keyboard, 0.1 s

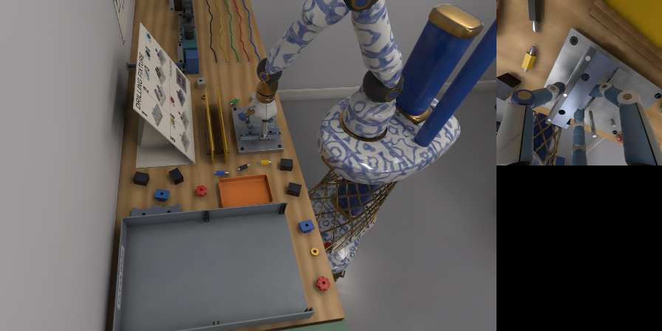R 104 857 811, -1 100 0, -16 0 99, 39, tips 0 -33 147, 22 12 145, -21 12 145. Base. Camera 910, 6 79 61, 100 -7 0

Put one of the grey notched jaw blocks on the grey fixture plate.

> f4 x15
